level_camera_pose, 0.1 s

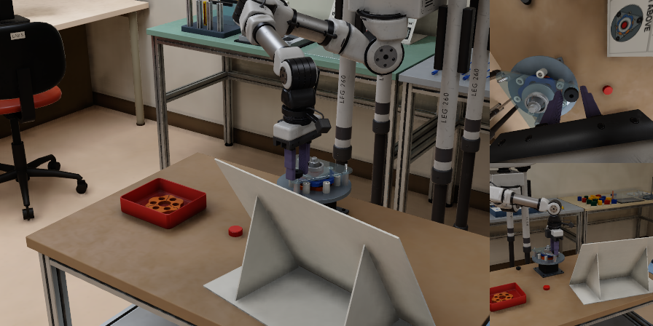R 105 669 1475, 0 100 0, -68 0 -74, 34. Base. Camera 1591, -1 40 92, 100 1 0
R526667619500600500432500426034 B500500500

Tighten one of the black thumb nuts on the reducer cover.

R526667619500600500434500425039
